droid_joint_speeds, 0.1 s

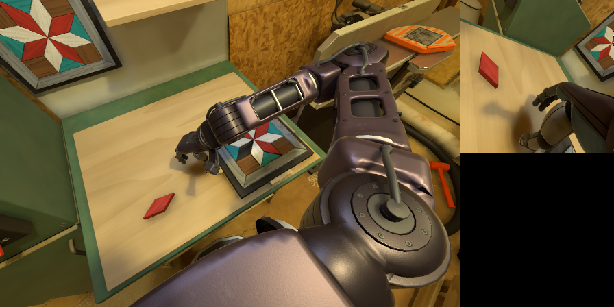R joints 84 58 -103 140 44 -57 55, 375 -89 74, 0 -1 -100, 77 64 -1, 48, tips 12 9 105, 20 70 106, 5 70 106, -8 33 56, -18 33 49. Torso joints 557. Base. Head -32 58. Camera 109 -39 523, 45 -28 -85, -53 -85 0

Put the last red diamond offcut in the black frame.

[-0.21, -1.12, 0.12, 0.01, -0.33, -0.90, 0.89, 0.41, 0.000, 0.000, 0.000, 0.000, 0.000, 0.000, 0.000, 0.000, 0.000, 0.000, 0.000, 0.000, 0.000, 0.000, 0.000, 0.007, 0.000, 0.000, 0.00, 0.00, 0.00]
